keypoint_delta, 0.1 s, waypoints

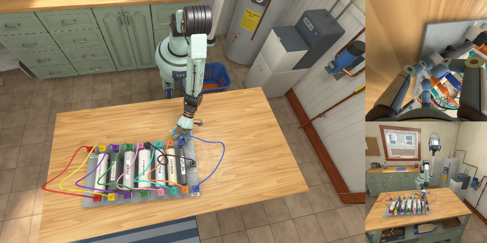R 29 915 330, -24 72 -65, -23 -69 -68, 14, tips 0 7 142, 16 9 109, -16 10 108. Base. Camera 937, 4 90 44, 100 -4 0

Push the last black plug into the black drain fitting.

R501489507507499490504473475t500521479i500500500m500500500 B500500500
